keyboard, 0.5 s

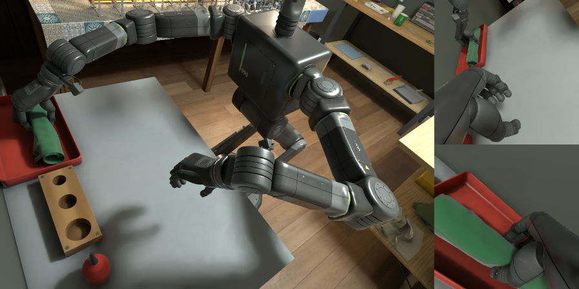R -379 632 533, -6 100 -5, -75 -8 -65, 33, tips 17 14 125, 21 63 126, 4 61 126, -13 59 122, -28 57 109. L 77 540 342, 0 100 1, 78 1 -62, 40, tips 15 -19 125, 21 -74 126, 4 -75 126, -13 -75 121, -27 -77 109. Base. Camera 672, 18 73 66, 97 -24 0

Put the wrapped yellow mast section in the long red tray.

R> a18 f10 s13 x15 L> x1
